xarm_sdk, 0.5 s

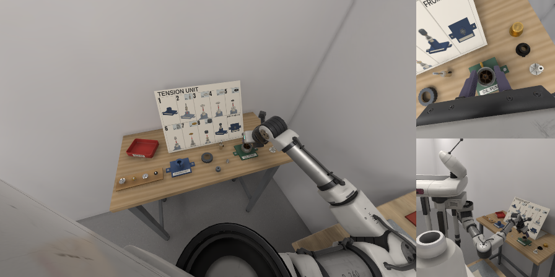R 746 12 76, 50 25 -83, 45 -89 1, 38. Base. Head 21 45. Camera 245 29 555, 66 25 -71, 36 -93 0
arm.set_servo_cartesian([746.4, 11.9, 75.6, 179.6, -33.9, 27.1])
arm.set_gripper_position(291)
base.move(0.0, 0.0, 0.0)
head.move(21.1, 45.2)

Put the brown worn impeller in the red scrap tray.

arm.set_servo_cartesian([741.5, 15.9, 60.7, 179.8, -33.7, 27.7])
